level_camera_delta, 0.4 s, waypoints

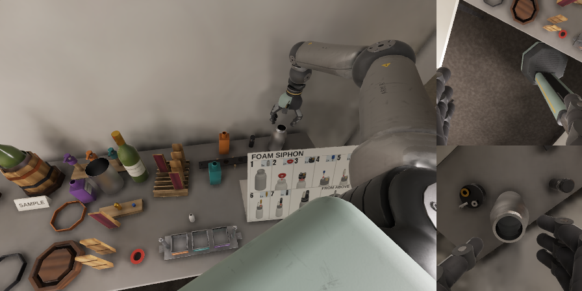R 303 592 644, 1 100 -1, -90 1 44, 63, tips 0 -40 145, 23 40 146, 0 40 146, -23 40 146. L -522 190 -91, 0 100 0, 87 0 50, 126, tips 0 76 145, 23 -74 147, 0 -74 147, -23 -74 147. Base. Head -30 50. Camera 785, 0 77 64, 100 0 0

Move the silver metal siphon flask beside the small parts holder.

R500548500501500500498t500500500i500498500m500498500r500498500 L500500500500500500500 B500500500
